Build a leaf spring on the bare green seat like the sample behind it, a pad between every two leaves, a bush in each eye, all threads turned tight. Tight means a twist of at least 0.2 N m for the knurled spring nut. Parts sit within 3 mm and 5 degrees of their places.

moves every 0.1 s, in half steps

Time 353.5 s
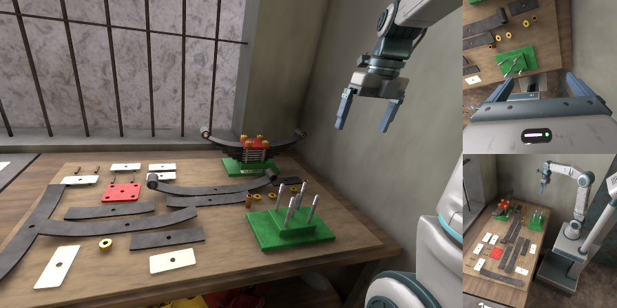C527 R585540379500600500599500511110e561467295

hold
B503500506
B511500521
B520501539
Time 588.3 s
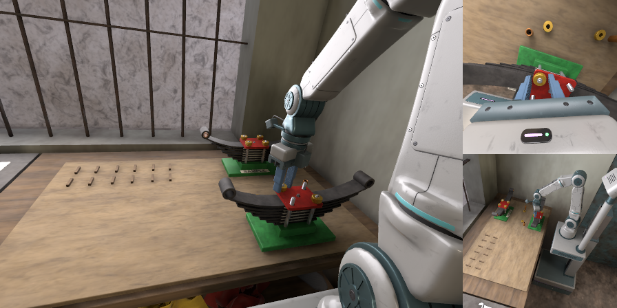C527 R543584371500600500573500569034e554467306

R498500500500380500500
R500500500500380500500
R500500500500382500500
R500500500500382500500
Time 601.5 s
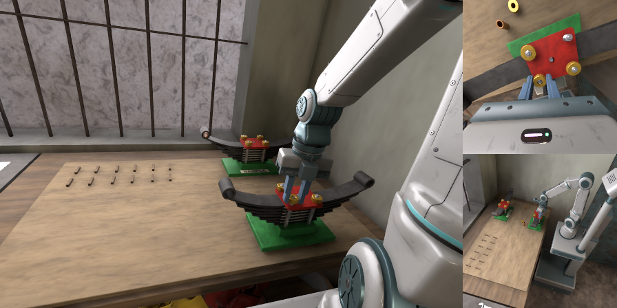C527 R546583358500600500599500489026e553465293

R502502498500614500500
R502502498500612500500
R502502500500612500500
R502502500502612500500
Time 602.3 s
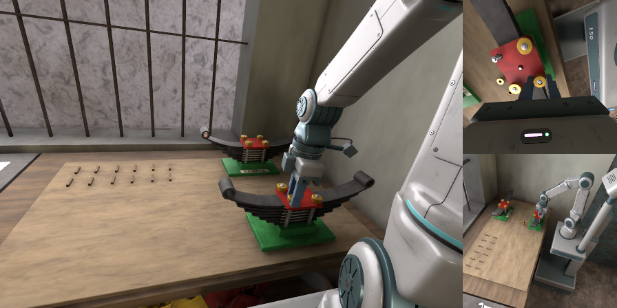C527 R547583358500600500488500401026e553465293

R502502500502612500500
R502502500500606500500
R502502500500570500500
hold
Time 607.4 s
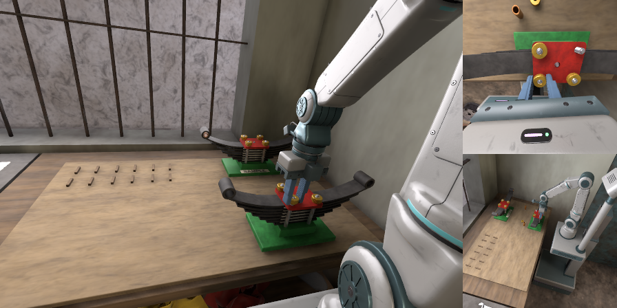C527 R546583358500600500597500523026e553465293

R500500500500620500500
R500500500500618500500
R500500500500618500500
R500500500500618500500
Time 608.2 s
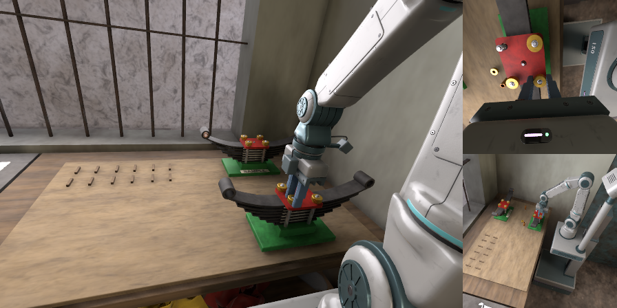C527 R546583358500600500512500401026e553465293

R500500500500618500500
R500500500500620500500
R500500500500612500500
R500500500500572500500
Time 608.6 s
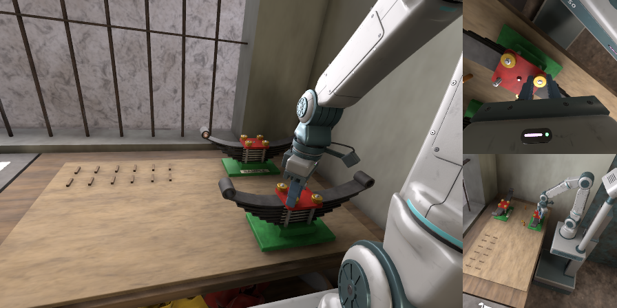C527 R546583358500600500436500423026e553465293

R500500502500530500500
hold
hold
R500500502500452500510
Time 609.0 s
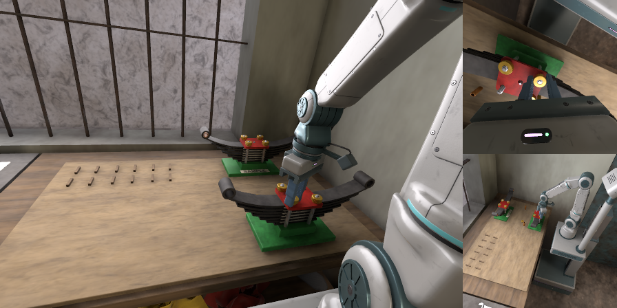C527 R546583358500600500426500432026e553465293

R500500502500406500508
R500500500500382500500
R500500498500382500500
R500500498500382500500
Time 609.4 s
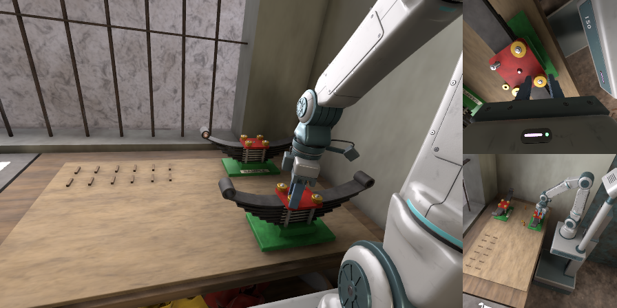C527 R546583358500600500490500401034e553465293

R500500500500380500500
R502500500500380500500
R500500500500380500500
R500500500500382500500
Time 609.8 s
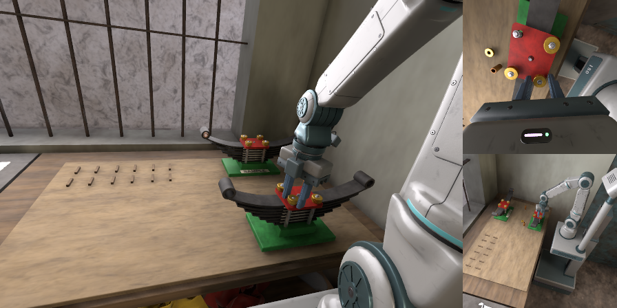C527 R547584358500600500567500426034e554465293

R500500500500382500500
R500500500500382498500
R500500500500380498500
R500500500500380500500
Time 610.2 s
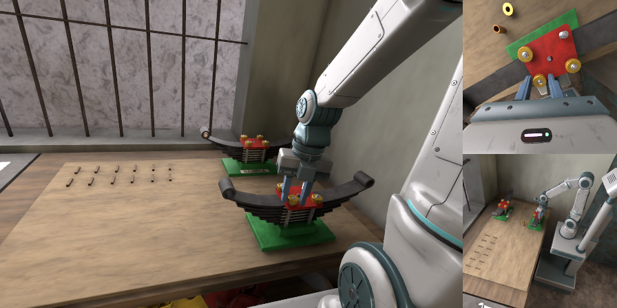C527 R546584358501600500600499500034e554465293

R500500500500382500500
R500500500500382500500
R500500500500380500500
R500500500500380500500
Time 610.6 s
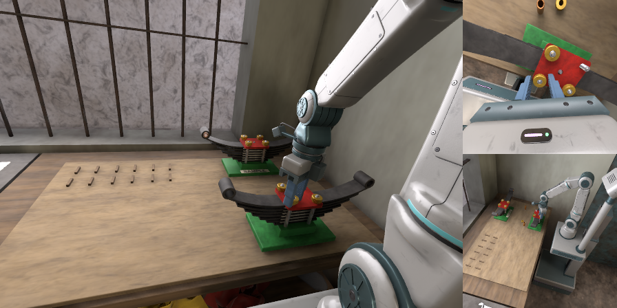C527 R546584358500600500567500575034e554465293

R500500500500382498500
R500498500500382498500
R500498500500380500500
R502500500500380500500
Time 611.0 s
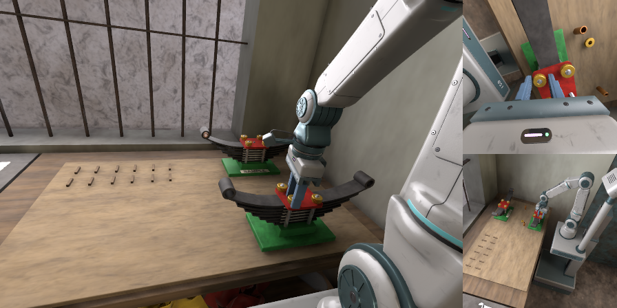C527 R546583358500600500489500599034e554465293

R500500500500382500500
R500500500500382498500
R500500500500388500500
R500500500500428500500
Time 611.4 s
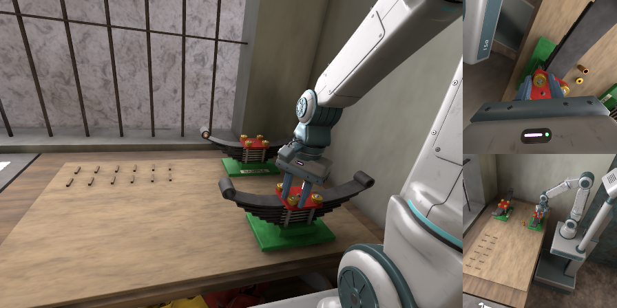C527 R547583358500600500420500560034e554465293

R500500500500472500487
hold
R500500500500508500500
R500500500500548500500
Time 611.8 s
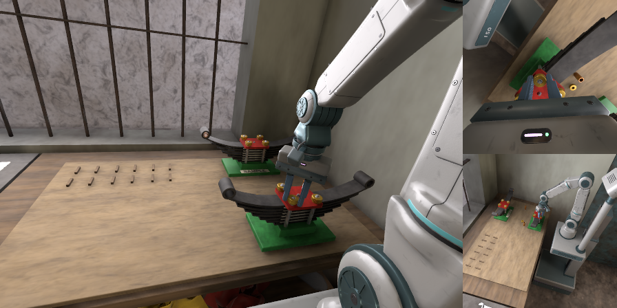C527 R547583358500600500414500551026e554465293

R500500500500590500494
R500500500500614500500
R500500500500618500500
R500500500500618500500
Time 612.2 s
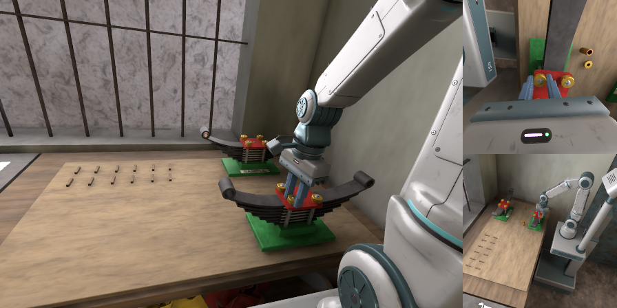C527 R547583358501600500468500595026e554465293

R500500500500620500500
R500500500500620500500
R500500500500620500500
R500500502502618500500
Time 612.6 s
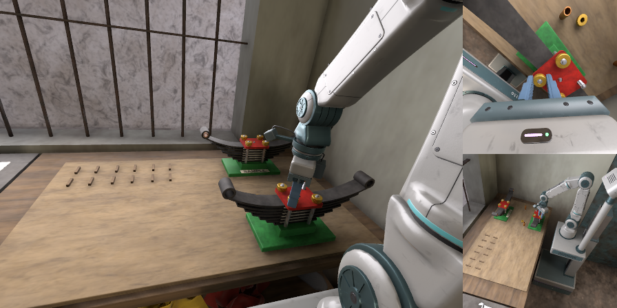C527 R547584358501600500549500587026e554465293

R500500502502618500500
R500500502500618500500
R500500502500620500500
R500500502502620500500
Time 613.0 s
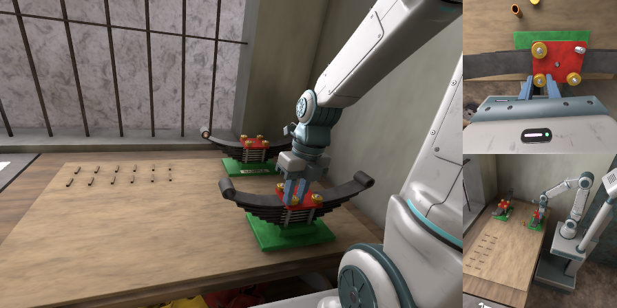C527 R546584358501600499597500522026e554465293

R500500502502618500500
R500500502502618500500
R500500502500618500500
R502500502500620500500
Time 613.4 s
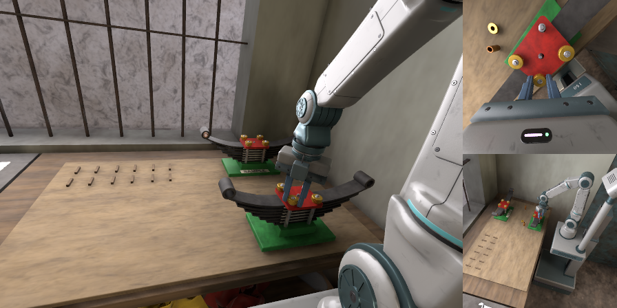C527 R546584358500600500582500443026e554465293

R502500502502620500500
R502500502502620500500
R502500502500618500500
R502500500500618500500
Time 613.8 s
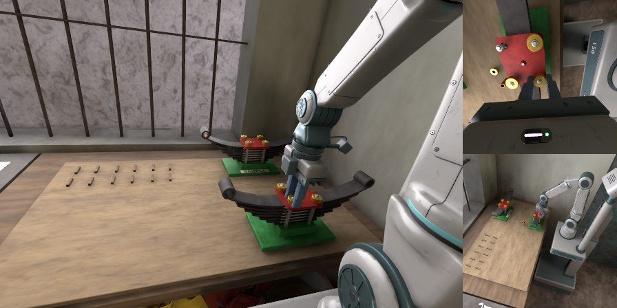C527 R546584358500600500512500401026e554465293

R502500500502618500500
R502500500500620500500
R502500500500612500500
R502500500500572500500
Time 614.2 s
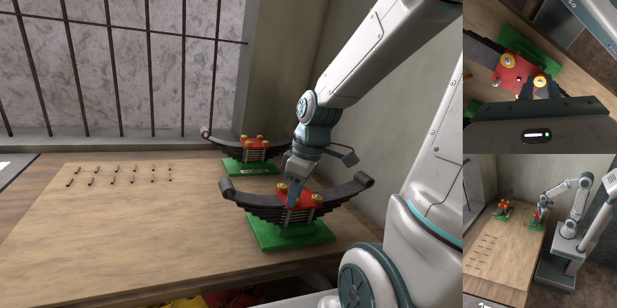C527 R546584358500600500436500423026e554465293

R502500500500530500500
hold
hold
R502500500500452498510
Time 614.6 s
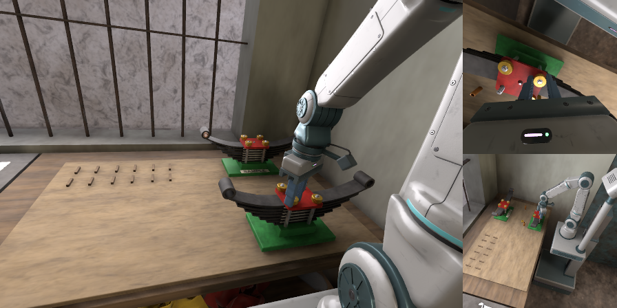C527 R546584358500600500426500433026e554465293

R502500500500406498508
R500500500500382500500
R498500500500380500500
R500500500500380500500
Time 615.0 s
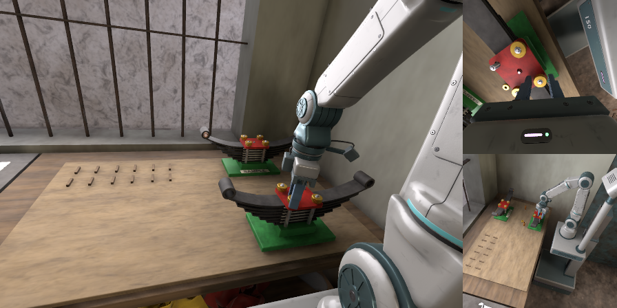C527 R546584358500600500490500401034e554465293

R500500500500380500500
R500500500498382500500
R500500500500382500500
R500500500500380500500
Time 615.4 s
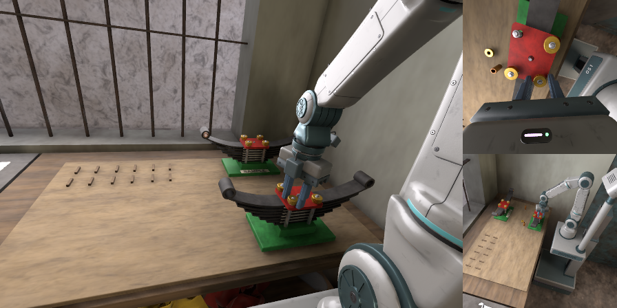C527 R547584358500600500567500426034e554465293

R500500500500380500500
R500500500500382498500
R500500500500382498500
R500500500500380500500
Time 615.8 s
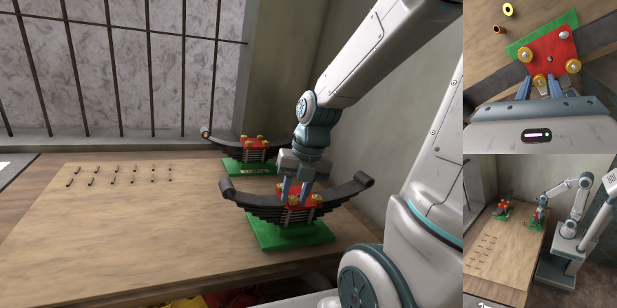C527 R546584358501600501600499500034e554465293

R500500500498380500500
R500500500498382500500
R500500500500382500500
R502500500500382500500
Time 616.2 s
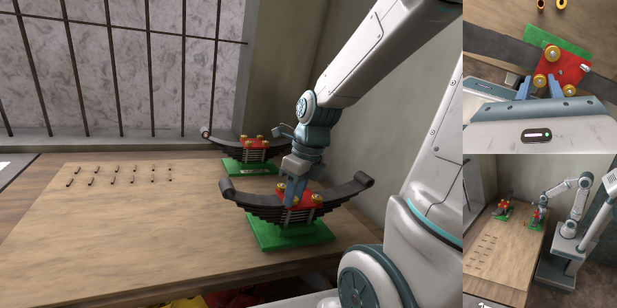C527 R546584358500600500567500574034e554465293

R502500500500380500500
R500500500500380500500
R500500500500380500500
R500500500500382500500
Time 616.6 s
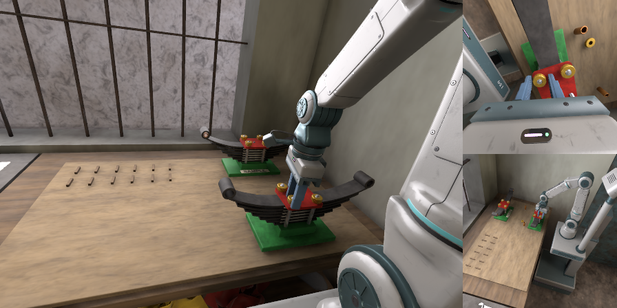C527 R547584358500600500489500599034e554465294

R500500500500390500500
R500500500500428500500
R500500500500470500487
R500500500500496500500
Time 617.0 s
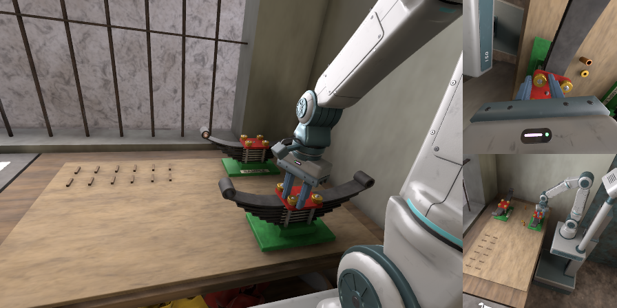C527 R547584358500600500440500580032e554465294

R500500500500510500500
R500500500502548500500
R500500500502590500500
R500500500500614500495
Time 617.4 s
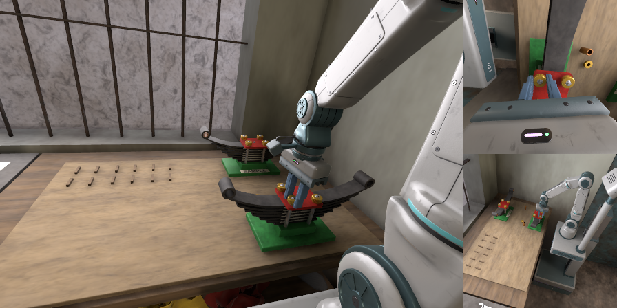C527 R547584358500600500468500595026e554465293

R500500500500618500500
R500500500500618500500
R500500500500620500500
R500500500500620500500
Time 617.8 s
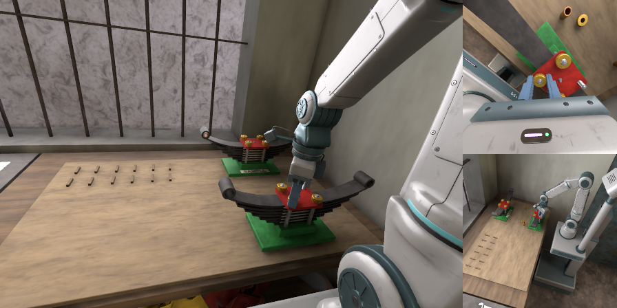C527 R547584358500600500549500587026e554465293

R500500502500618500500
R500500502500618500500
R500500502500620500500
R500500502502620500500
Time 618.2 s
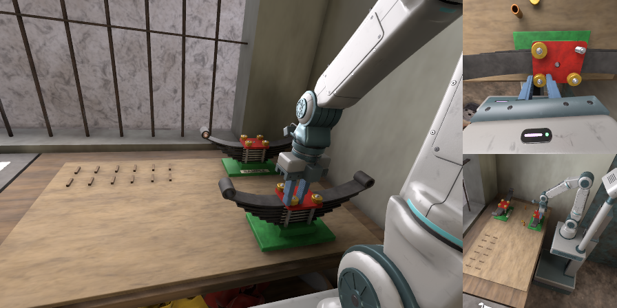C527 R546584358500600500597500522026e554465294

R500500502502618500500
R500500502500618500500
R502500502500620500500
R502500502500620500500
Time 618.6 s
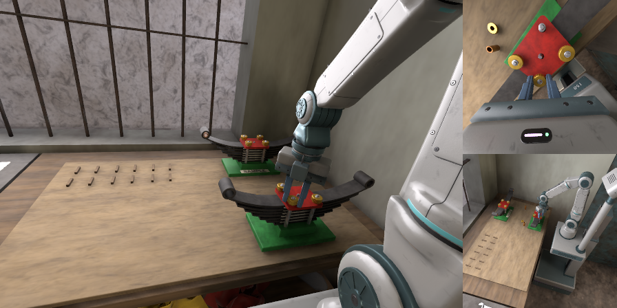C527 R546584358500600500582500443026e554465294

R502500502502620500500
R502500502502618500500
R502500502502618500500
R502500500502618500500
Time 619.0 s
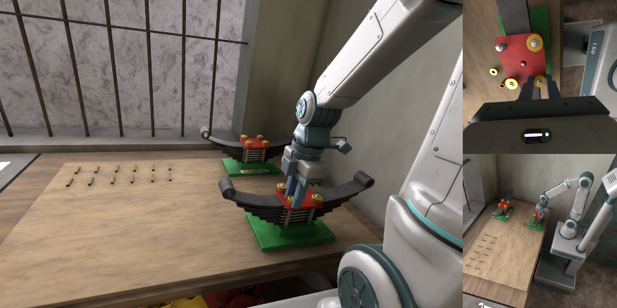C527 R546584358500600500513500401026e554465294

R502500500502620500500
R502500500500620500500
R502500500500612500500
R502500500500572500500
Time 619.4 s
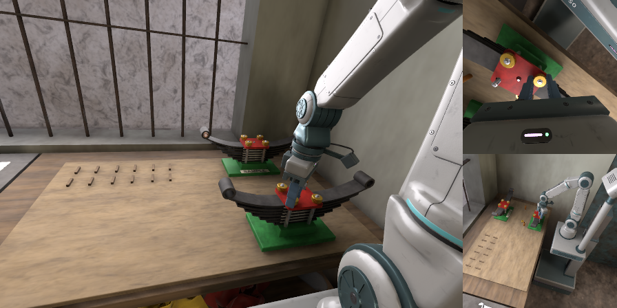C527 R546584358500600500436500423026e554465294

R502500500500530500500
hold
hold
R502500500500452500510
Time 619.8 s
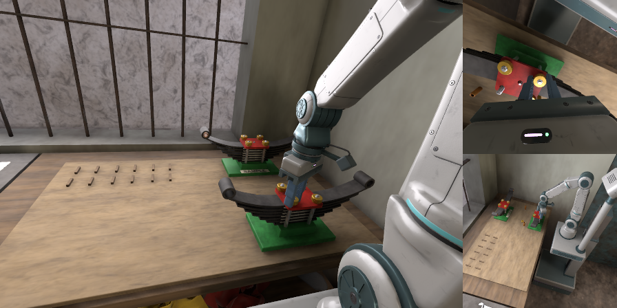C527 R546584358500600500426500433026e554465294

R502500500500406500508
R500500500500382500500
R498500500500382500500
R500500500500380500500
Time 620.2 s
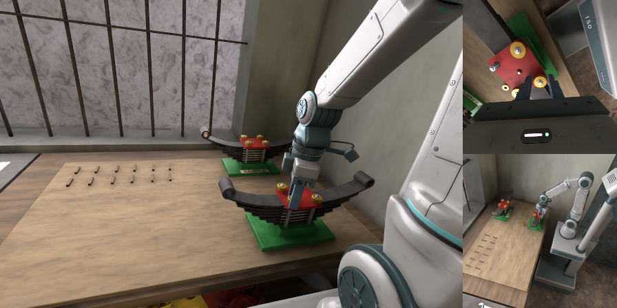C527 R547584358500600500489500401034e554465294

R500500500500380500500
R500498500500380500500
R500498500500382500500
R500500500500382500500
